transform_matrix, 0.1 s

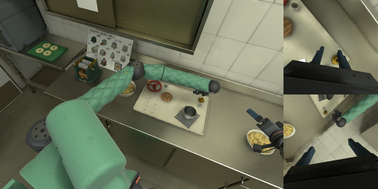R 604 -494 414, 80 34 -50, -6 87 49, 110. L 923 -218 98, 41 32 -85, 71 -70 8, 44. Base. Camera 35 -197 999, 55 28 -79, 51 -86 5
right matrix: -0.600 -0.062 0.797 0.604 0.360 0.870 0.338 -0.494 -0.714 0.490 -0.500 0.414; gripper: 0.110
left matrix: 0.571 0.712 0.409 0.923 0.641 -0.698 0.320 -0.218 0.513 0.080 -0.855 0.098; gripper: 0.044
base: 0.000 0.000 0.000

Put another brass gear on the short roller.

right matrix: -0.601 -0.062 0.797 0.603 0.359 0.870 0.339 -0.494 -0.714 0.490 -0.500 0.414
left matrix: 0.587 0.693 0.418 0.936 0.588 -0.720 0.368 -0.259 0.556 0.030 -0.831 0.085
